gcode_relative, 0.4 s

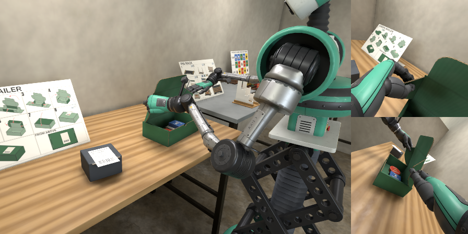R 565 -257 902, 10 37 -93, 22 90 38, 30, tips 55 104 74, 27 143 97, 4 153 102, -18 145 98, -39 122 86. L 586 137 968, 73 -48 -48, -63 -75 -21, 0, tips 15 -41 124, 24 -52 125, 7 -53 125, -10 -42 56, -22 -41 51. Base. Camera -82 905 1308, 53 -77 -36, -81 -59 6

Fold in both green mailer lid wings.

T1 G91 G1 X-11.7 Y16.1 Z-3.3 A0.0 B0.0 C0.0 S29.4
T2 G91 G1 X0.4 Y-4.0 Z1.6 A-1.7 B2.1 C5.5 S0.0
